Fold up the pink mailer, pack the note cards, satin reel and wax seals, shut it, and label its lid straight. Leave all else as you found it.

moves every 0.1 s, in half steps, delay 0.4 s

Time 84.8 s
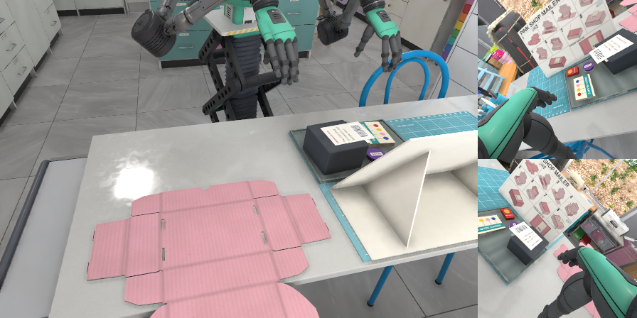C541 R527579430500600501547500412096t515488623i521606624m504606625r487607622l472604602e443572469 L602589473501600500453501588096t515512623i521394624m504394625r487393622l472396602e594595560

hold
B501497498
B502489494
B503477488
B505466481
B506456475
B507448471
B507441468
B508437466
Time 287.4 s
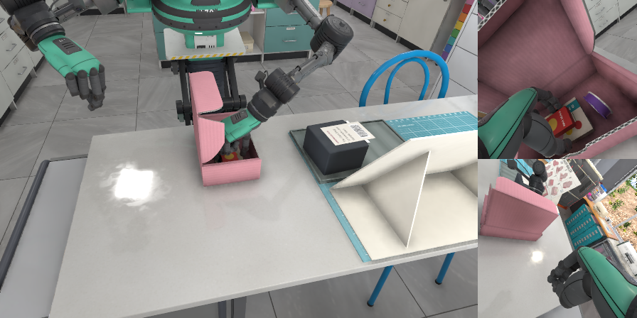C541 R426583392500600493588497453000t514542619i525548625m504548624r490543555l478542550e363569468 L497624404493600499598507521056t515490625i524420626m506419625r490460566l479461559e569576477

R525498511498488480500t501478501i500526500m501527499r500499506l501496506 L519426505
R523496512498488480500i498519497m501519498r500499504l500498506 L540444509
R525496511496488481500t501493500i498510497r500500502l500500504 L561462513t500501500
R525496511496488481500i498505498r500500502l500501503 L582478517503498501500
R524496509498488480500t500500501r500500502 L596486517507490500500
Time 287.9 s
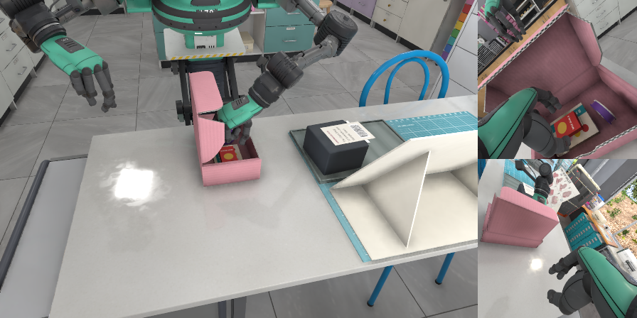C541 R430582393509599492590489458035t513520623i527569629m505570628r490541560l479540554e363571469 L498613404493600498598507521052t515486624i524420626m506419625r490460566l479461559e571572476

R524496509498488480500t500501501r500500502 L595488516516476500500t500494500i500506499m500505500
R525498511498488480500 L588486511528460497500t500489500i500511499m500511500e532476530
R523498512498488480500t501501500i500499499m500499499r500499501 L577484505538446498500t500494500i499503500m500502500e526470520
R522498510498488480500t501501500 L570482500545434497500t501481496i499509499m500508498r500500498l500499498
R523498507496488481500 L564486499546426496500t500499500i500502500m500503500r499500500l501500500
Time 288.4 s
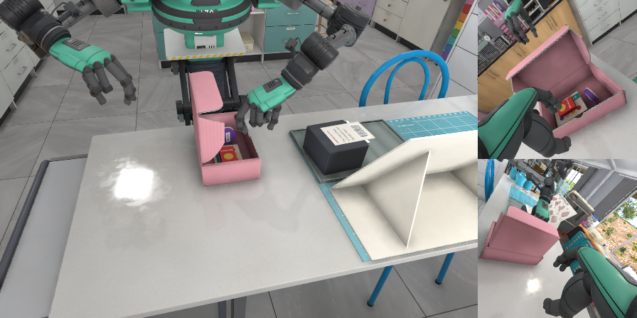C541 R437581396527596491591472469059t514509624i524584626m506584626r490541564l478539559e364576471 L517605408493600501596507526053t515487624i524420626m506419625r490460566l479461559e581568483

R524496509496488481500 L564484499546424496500t500499501i500503501r500500501l500500501
R524496509498488480500 L567484502545424497500t500500501i500501500r500500501l500500501
R522498510498488480500 L565484503542422496500t502481495i499510498m499508498r500500498l500499498
R525498511496486481500 L567486502540420497500t500501500i500501500m500501501r500500499l501500500
R525498511496486481500 L566488505538420498500r500500501e517474520
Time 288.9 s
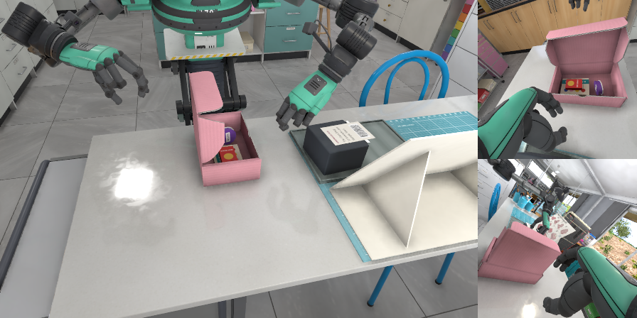C541 R444580398544590492587456480057t515511624i524583625m506583625r490540566l478539560e367582472 L536601410485594532567486573027t515472623i524431625m506430624r490460565l479461559e588562489

R524498509498488480500 L567492507536420497500i501495501r500500501l500500501
R524498509498488480500 L567496507536420497500m500499500
R524496509496488481500 L566502510534418498500i500499500
R524498509496488481500 L566506510532418499500
R524498509499488482500 L566506510531418498500
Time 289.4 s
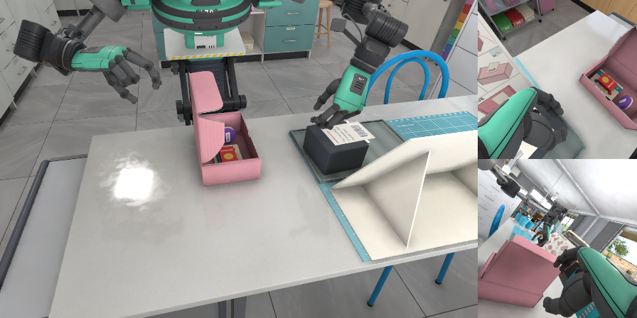C541 R451579401559580495580441491057t515511624i524583625m506583625r490540566l478539560e373589472 L553597411457579544505454589026t515473624i524432625m506431626r490460566l479461559e592556494

R524498509499488482500 L564506511531416498500
R524498509496488481500 L564506511528416497500
R526498508496488481500 L564506513527416498500e508488518
R526498508498488480500 L562506514526416496500e507488517
R526498508498488480500 L563504512525416495500e504490511
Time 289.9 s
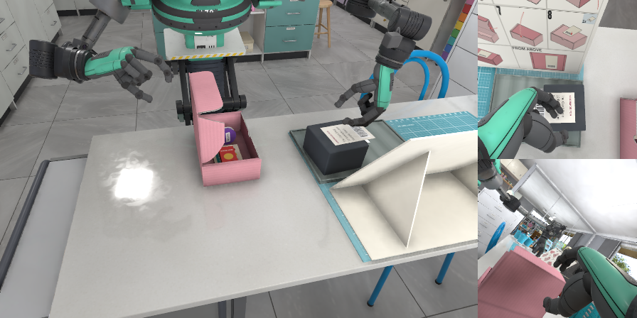C541 R458578403572569500569428501057t515511624i524583625m506583625r490540566l478539560e380595471 L569597413431569523449432552030t515475624i524431625m506431625r490460566l478461559e595554500

R518498508498490485500 L547506509519434496500
R509498504 L524500505511466498500
R501500502499498498500
R500500500 L498498501500500500500
hold
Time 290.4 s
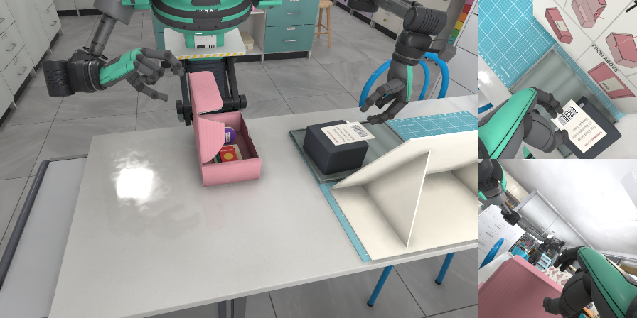C541 R465578406583556507555417510057t515511624i524583625m506583625r490540566l478539560e388599470 L586599414430570484431429487030t515475624i524431625m506431625r490460566l478461559e597551505

L500500500
hold
hold
R499498503
hold
R500498500
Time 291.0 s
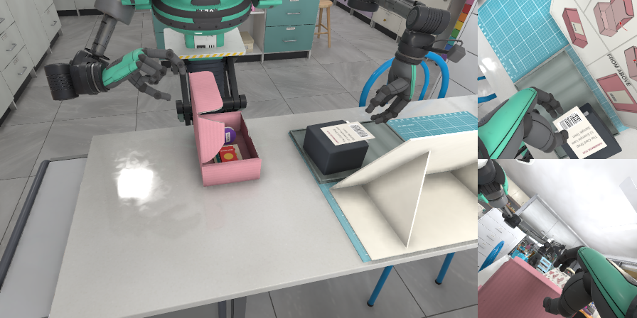C541 R466577406584554508553416511057t515511624i524583625m506583625r490540566l478539560e390600470 L587599414432571480433429479030t515475624i524431625m506431625r490460566l478461559e597551505

hold
hold
hold
Lt500504501i500494501m500504498
Lt500515502i498483502m499517486
Lt500527501i496472501m499524469
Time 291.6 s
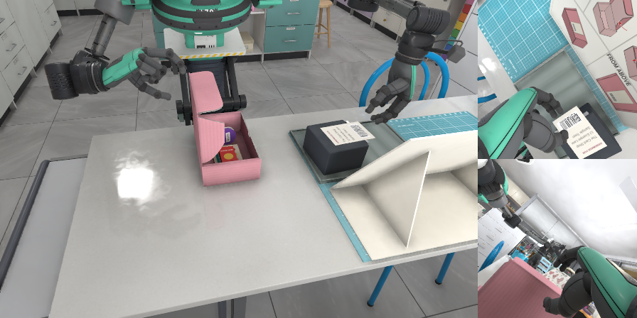C541 R466577406584554508554416511057t515511624i524583625m506583625r490540566l478539560e390600470 L587599414432571480432429480030t515475624i524431625m506431625r490460566l478461559e597551505

Lt500531498i492472498m500521460
Lt500523497i494481496m501507468
Li496491497m501501480
hold
Lm500501496
R503502501 Lt500498501i499503501
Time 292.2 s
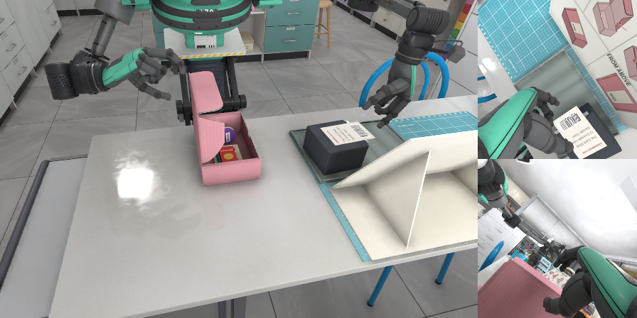C541 R466577406584554508553416511057t515511624i524583625m506583625r490540566l478539560e390600470 L587599414432571480432429480061t515505625i518400626m505457588r490460566l478461559e597551505

R520514502 Lt500492501i499510501m500500499
R538528505 Lt500487501i499512501
R546534507501500502500 Lt500487501i500512500
R548534506499500505500t500503500i500497500m500498500 Li500512500
R545526506498500513500t500505500 Li500513500
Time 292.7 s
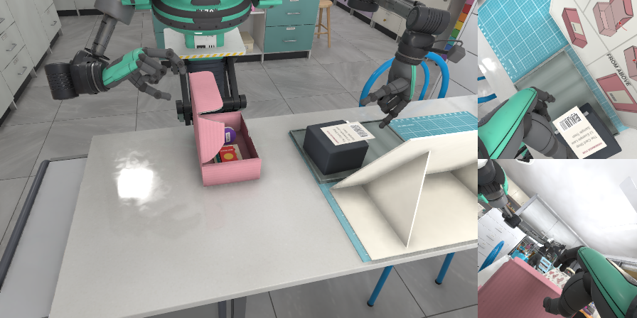C541 R466577406584554508554416511057t515511624i524583625m506583625r490540566l478539560e390600470 L587599414432571480432429480071t515512623i515395624m506457575r490460566l478461559e597551505

R545520506497498523500t501516498i499492499m500493499r500501498l501500498 Lt500498498i500513500
R545514508494498534500t500502500i500499500m500499500r500500501l501500500 Lt500493499i500512500
R545510508493498539500t500504500i500497500m500498500r500500499l500500499e490468459 Lt500490499i500511500
R546510510492498542500t500503500i500494500m500497500r500500499l500500499 Lt500489500i500505500
R545516508492500545500i500494500r500500497l500500498 Lt500489500i500504500
